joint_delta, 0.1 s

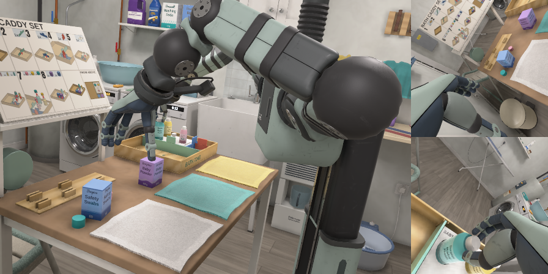R joints 148 62 -14 77 20 -2 -36, 453 -660 135, 1 -3 -100, 76 -65 3, 29, tips 12 17 105, 20 59 106, 4 59 106, -8 35 48. L joints 142 79 65 125 68 -17 -76, 409 275 285, 0 0 -100, -76 64 0, 81, tips 13 10 103, 18 -89 104, 3 -89 105, -11 -90 102. Torso joints 753. Base. Camera 309 889 480, -4 -97 -25, -99 1 12

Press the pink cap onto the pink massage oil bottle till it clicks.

R500500500500500500500512t500495500i500508499m501507500r500499505 B500500500
